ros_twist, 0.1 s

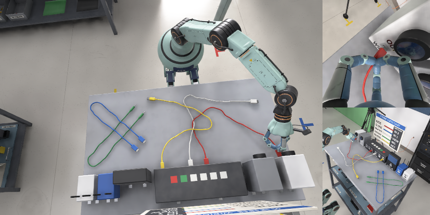R 711 305 38, 68 -2 -74, 24 -94 25, 1, tips 0 -9 133, 5 3 130, -8 6 133. Base. Camera 832 -162 948, -39 -2 -92, 10 99 -7

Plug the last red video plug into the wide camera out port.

twist: {linear: {x: -0.011, y: -0.005, z: 0.001}, angular: {x: 0.00, y: 0.00, z: 0.00}}
gripper: {position: 0.000}
thumb: {thumb_x: 0.000, thumb_y: 0.000, thumb_z: 0.000}
index: {index_x: 0.000, index_y: 0.000, index_z: 0.000}
middle: {middle_x: 0.000, middle_y: 0.000, middle_z: 0.000}
cmd_vel: {linear: {x: 0.000, y: 0.000}, angular: {z: 0.00}}
